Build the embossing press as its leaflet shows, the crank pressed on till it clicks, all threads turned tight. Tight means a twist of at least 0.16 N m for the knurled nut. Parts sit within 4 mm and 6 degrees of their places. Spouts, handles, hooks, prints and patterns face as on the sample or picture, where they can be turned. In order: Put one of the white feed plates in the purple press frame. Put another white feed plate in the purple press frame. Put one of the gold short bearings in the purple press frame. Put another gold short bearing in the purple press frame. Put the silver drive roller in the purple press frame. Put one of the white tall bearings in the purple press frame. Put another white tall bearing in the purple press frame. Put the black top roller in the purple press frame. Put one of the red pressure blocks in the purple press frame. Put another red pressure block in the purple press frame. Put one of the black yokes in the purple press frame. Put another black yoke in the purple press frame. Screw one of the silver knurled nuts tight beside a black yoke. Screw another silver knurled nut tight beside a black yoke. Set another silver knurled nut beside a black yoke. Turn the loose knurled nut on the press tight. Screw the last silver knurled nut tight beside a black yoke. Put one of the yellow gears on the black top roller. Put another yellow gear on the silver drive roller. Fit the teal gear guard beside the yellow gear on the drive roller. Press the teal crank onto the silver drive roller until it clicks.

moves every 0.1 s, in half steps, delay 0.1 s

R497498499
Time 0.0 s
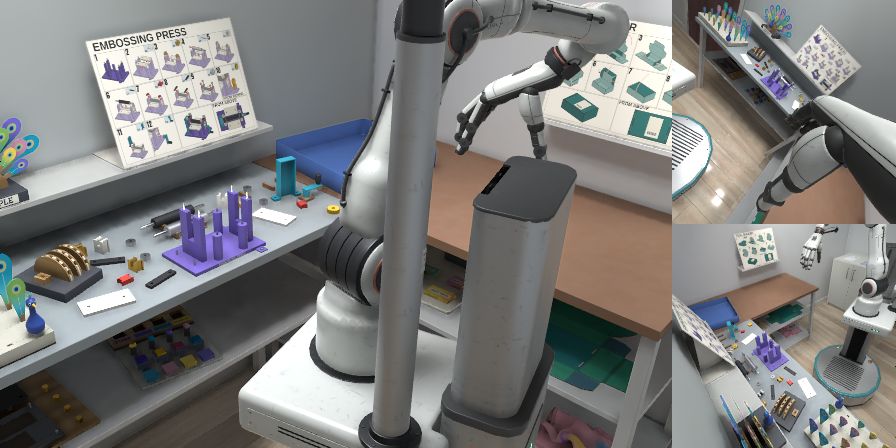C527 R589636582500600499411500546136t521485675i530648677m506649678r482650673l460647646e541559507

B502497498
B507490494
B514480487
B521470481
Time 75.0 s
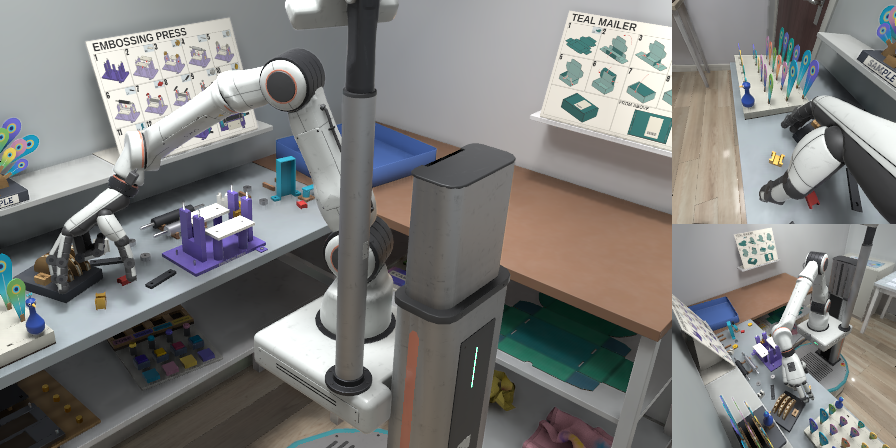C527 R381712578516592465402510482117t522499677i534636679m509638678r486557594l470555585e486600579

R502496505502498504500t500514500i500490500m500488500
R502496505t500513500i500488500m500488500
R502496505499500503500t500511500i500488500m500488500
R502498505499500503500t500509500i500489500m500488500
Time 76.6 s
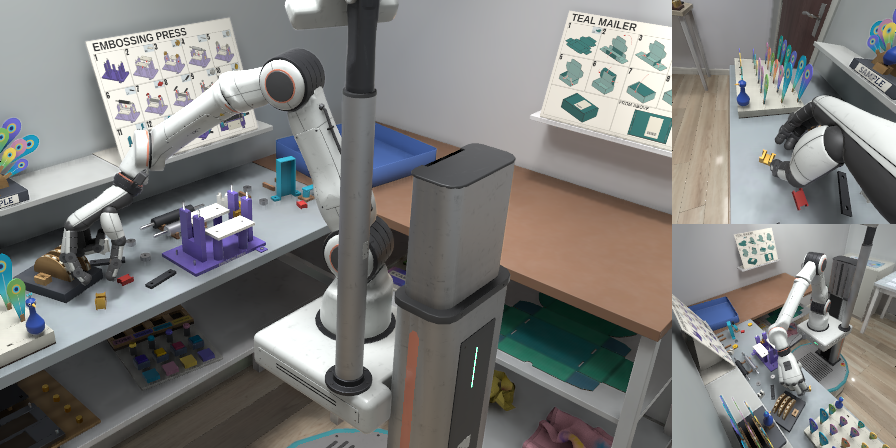C527 R380712583510594466402502478029t521541676i534591678m509591677r486557593l470555584e486600581

Rt500499500
hold
R502500499
R502500499500498500500
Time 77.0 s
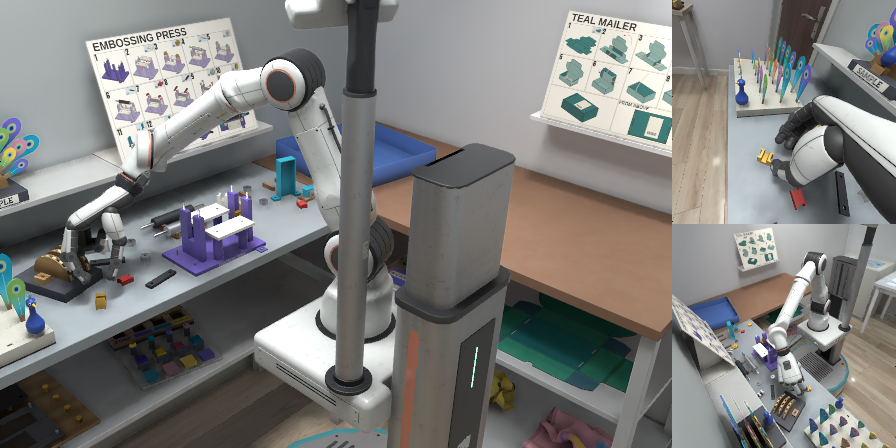C527 R380712584508594467402501478030t521541676i534592678m509592677r486557594l470555585e487600581

hold
R503500501
hold
R504500498499500503500
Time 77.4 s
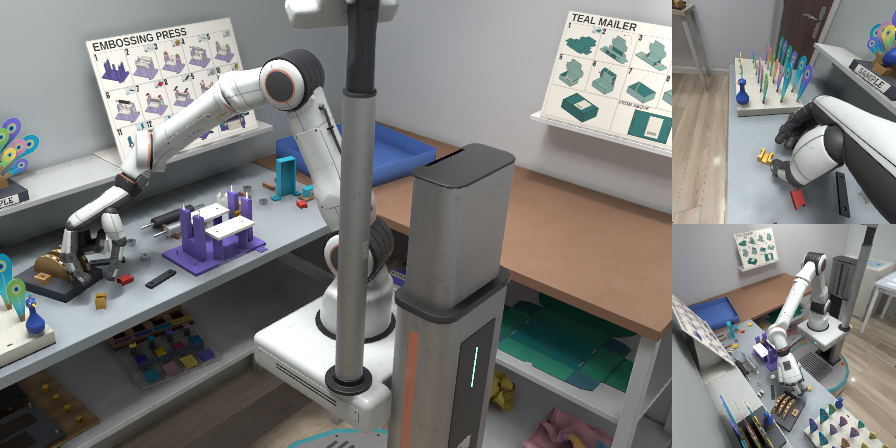C527 R380713584509594467403501477030t521540676i534592678m509592677r486557594l470555585e486601581

hold
hold
R503500501
hold
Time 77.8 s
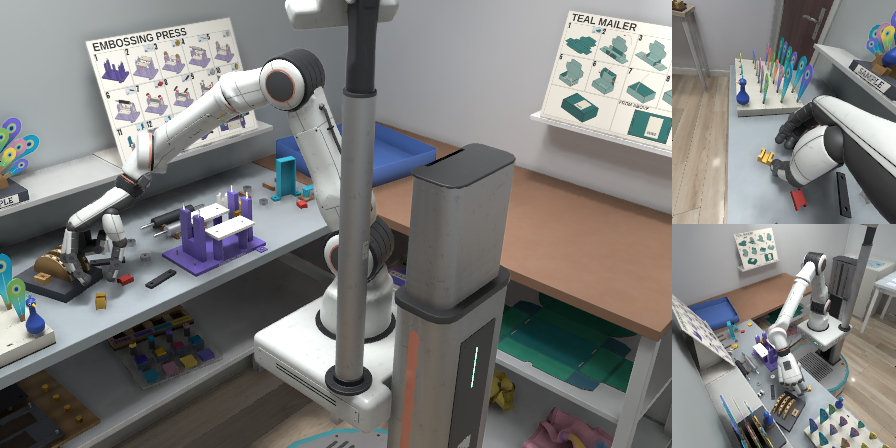C527 R380713584508594466403500477030t521540676i534592678m509592677r486557594l470555585e486600581

hold
R502498499
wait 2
R506504493
R507512486
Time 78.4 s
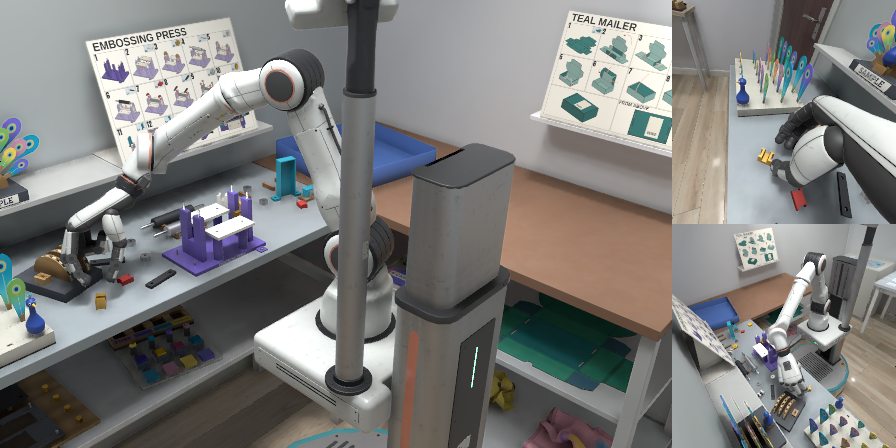C527 R380713584508594466403500477030t521540676i534592678m509592677r486557594l470555585e486601581

R509522476502502499500
R508528474
R509528476
R507522486t500502500i500498500m500498500
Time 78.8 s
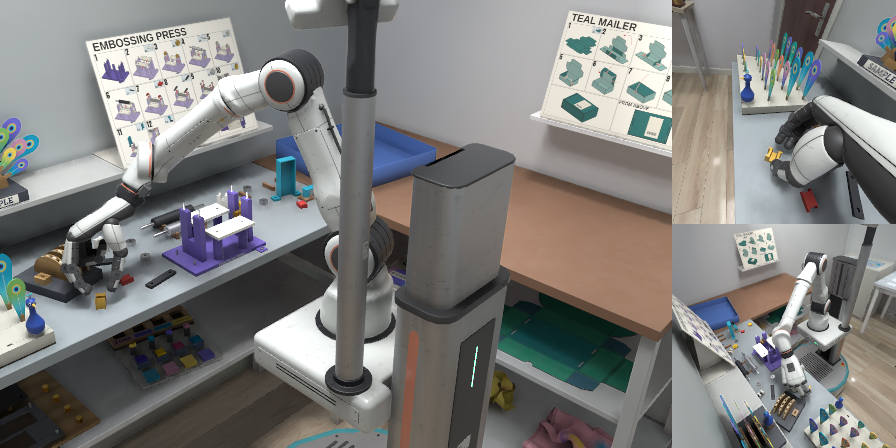C527 R381718579508594467402500478030t521540676i534592678m509592677r486557594l470555585e486600580

R504514494t500504500i500496500m500496500
R502506499
R502502499t500503500i500496500m500496500
Rt500503500i500496500m500496500
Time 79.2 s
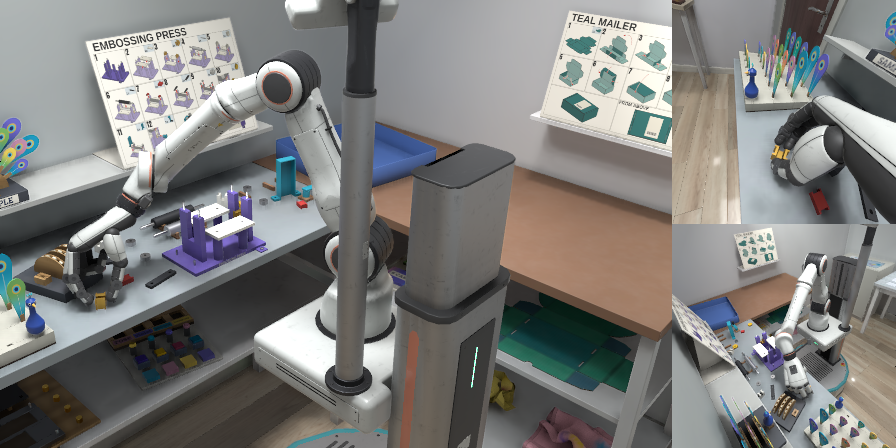C527 R381722577508594467402500478023t521544676i534588678m509589677r486557594l470555585e484601580

R503498501i500496500m500496500
Rt500503500i500496500m500496500
Rt500498500i500501500m500496500
Rt500502500i500499500m500499500r500500499l501500499
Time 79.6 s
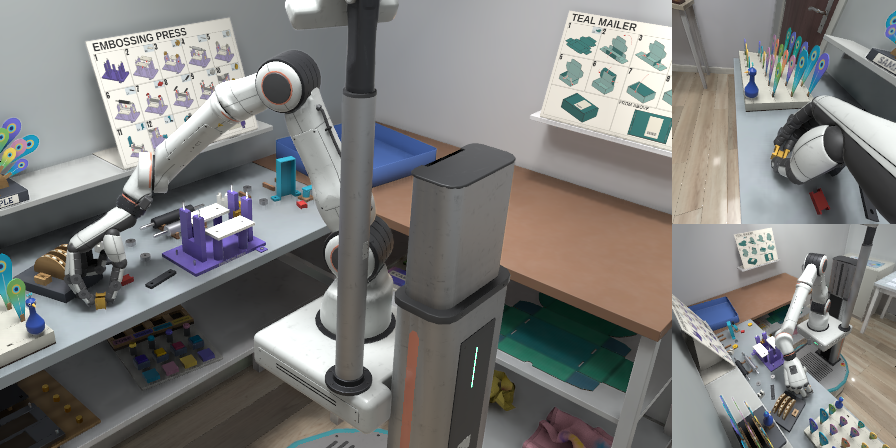C527 R381722577508594467402500478017t522546676i534584678m509584678r486557594l470555585e484601580

Rt501510498i499496499m500498499r500501497l501501497
R503494501t501516496i499493498m500496498r500500496l501501496
R503488503498500501500t501511497i499495498r500500496l501501496
R511476510498496501500t501511497i499493498m499494498r500500496l501501496
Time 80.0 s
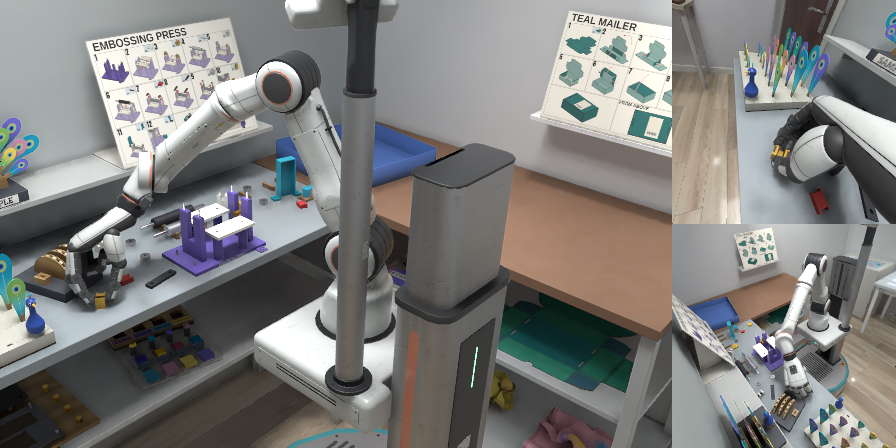C527 R381722577508594467402500478015t522548676i534584678m509584678r486557591l470556582e485601580

R521466521500492500500t501511497m499494497r500500496l501501497
R533458540500486500500t501513496i499492498m499493497r500501496l500500497
R546454558500482500500t501515496m500493497r500501496l500500497
R554452572500478500500t501516495i498491497m500492497r500501496l500501497
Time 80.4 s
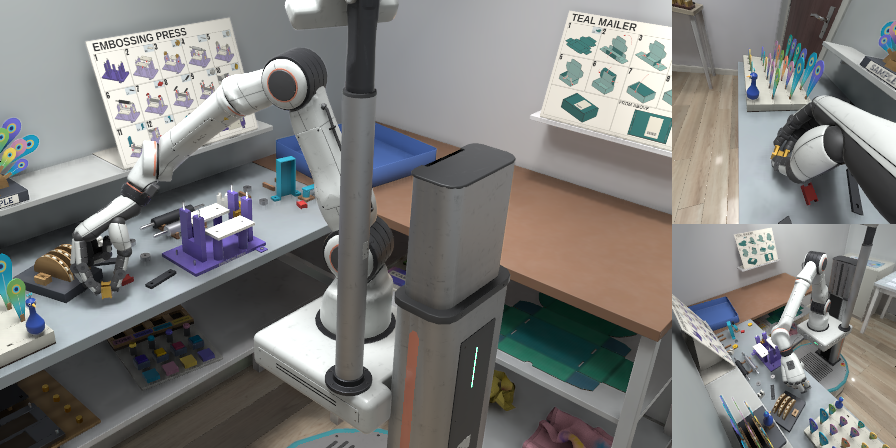C527 R385716582509594467404500472014t521547676i534584678m508583678r486557586l470557578e488600580

R557452573499476498500t501517495r500501496l500501497
R560452574499474498500r499501497l500501497
R560452574499474498500t502517495r499501497l500501498
R561450576499474498500
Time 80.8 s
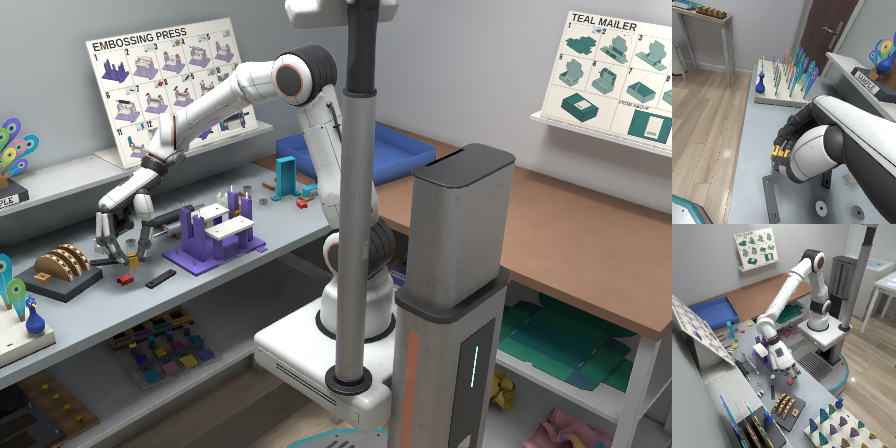C527 R397706597513594469410499457014t521548676i533583678m509583678r486559581l469558574e492599584

R561450576500474496500r500502499l500501499
R560452574500474496500
R559454572498474496500
R557456573498474496500
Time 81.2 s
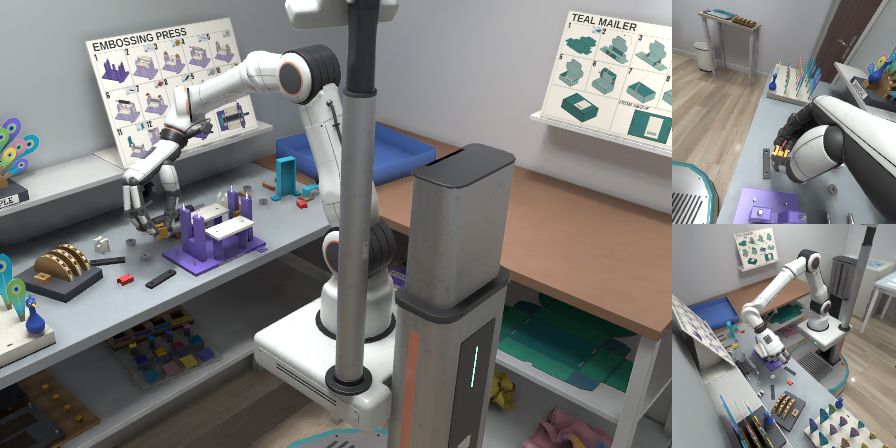C527 R410695613519594473419499441014t521548676i533583678m509583678r486560580l469560572e493600590

R553460568500476496500
R540476550500482496500
R528490533499486498500
R516504517
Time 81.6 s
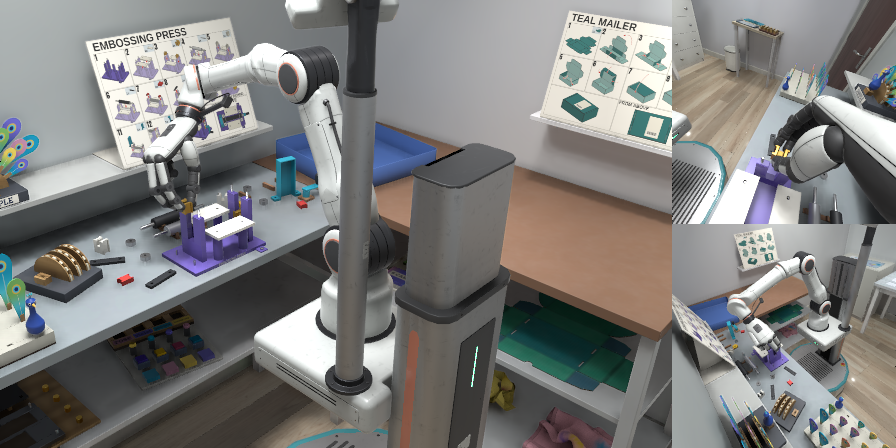C527 R421688627523594476430499429014t521548676i533583678m509583678r486560580l469560572e493602596

R507508506
R502506499
R502502499501500497500
hold
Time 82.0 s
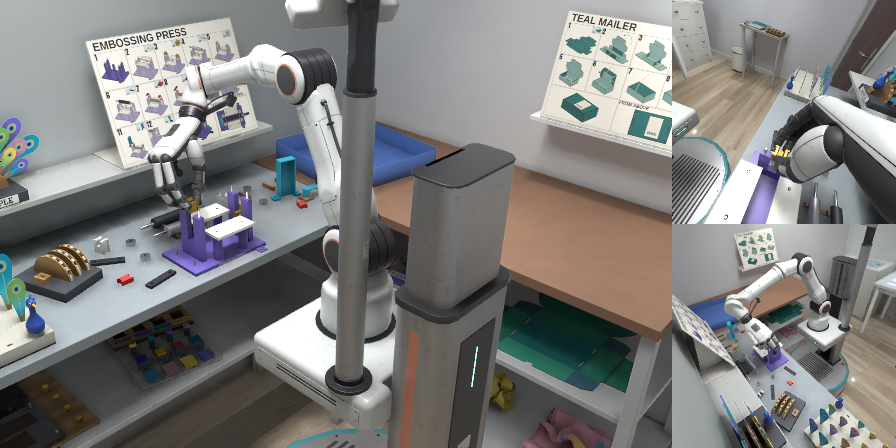C527 R423689630524594476432499427014t521548676i533583678m509583678r486560580l469560572e492603598

hold
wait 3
R501498497
hold
hold
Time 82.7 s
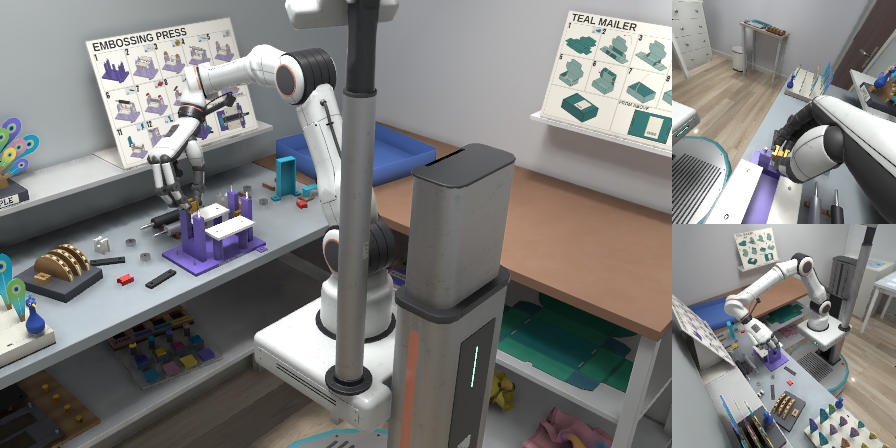C527 R423689630525594477432500427014t521548676i533583678m509583678r486560580l469560572e492603598

hold
R504498498500498500500
R503500497499494503500
R503500497499494503500
R503500497
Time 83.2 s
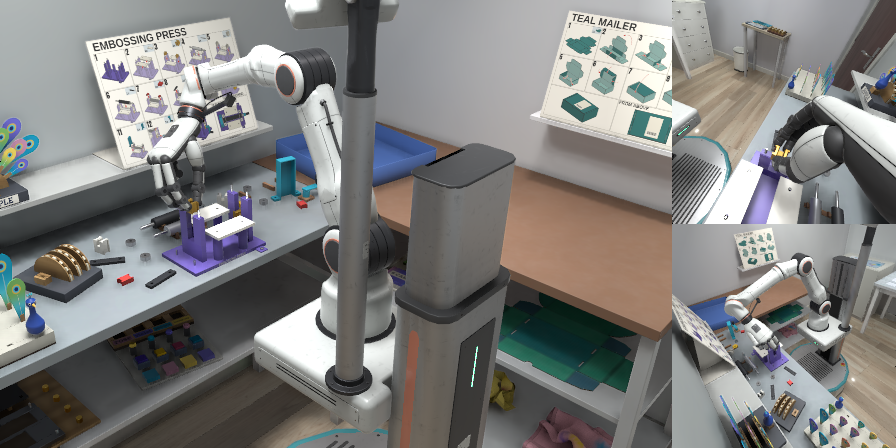C527 R423689629525594477433499425014t521548676i533583678m509583678r486560580l469560572e491604598

R504502498
R502506499
R502510499
R502510499
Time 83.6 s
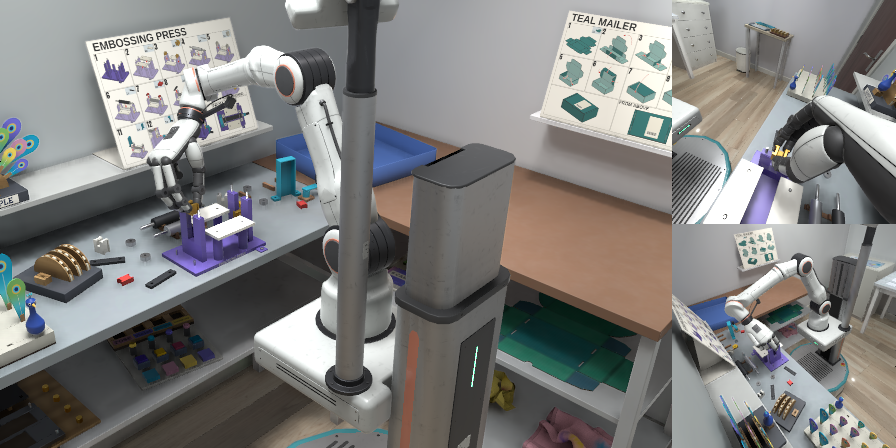C527 R423690629525594477434499425014t521548676i533583678m509583678r486560580l469560572e491604598

R502510499
R502508499
R502510499
R502510499
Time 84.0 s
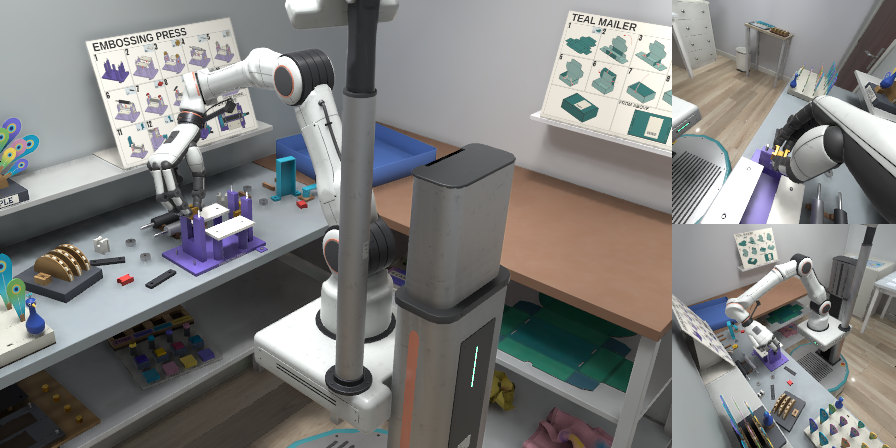C527 R423693629525594477434499425014t521548676i533583678m509583678r486560580l469560572e490604599

R504510498
R504508498
R502508499
R502510499
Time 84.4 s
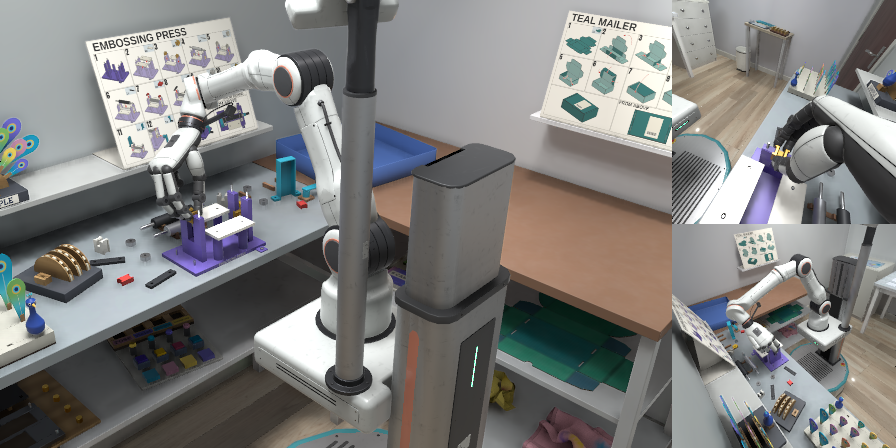C527 R423695629525594477434499425014t521548676i533583678m509583678r486560580l469560572e490605599

R502510499
R502510499
R502510499
R502510499
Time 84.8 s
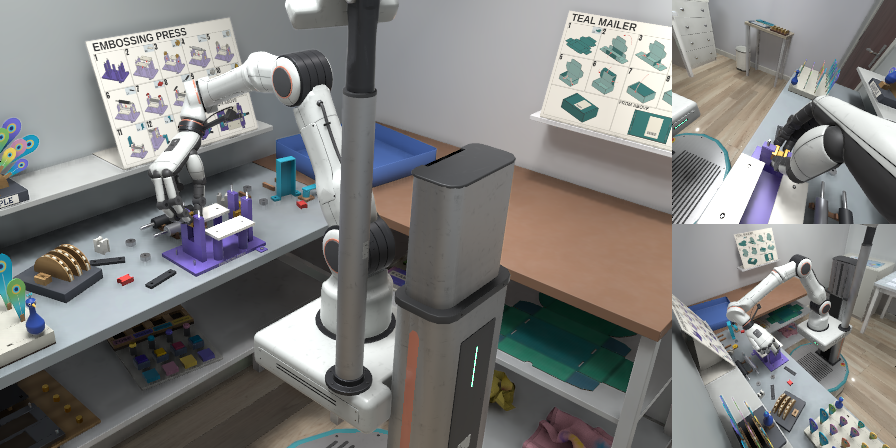C527 R423698629525594477434499425014t521548676i533583678m509583678r486560580l469560572e490605600

R502508499
R502508499
R502510499
R502510499
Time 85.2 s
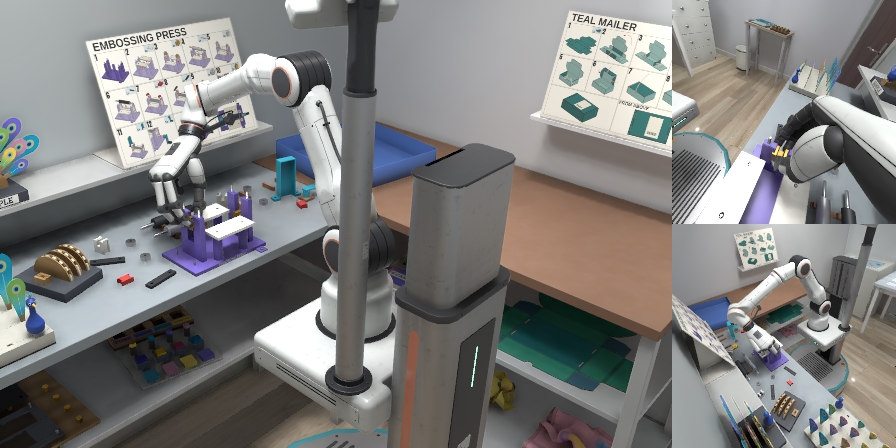C527 R423700629525594477434499425014t521548676i533583678m509583678r486560580l469560572e489605600

R502510499
R502508499
R502510499
R502510499
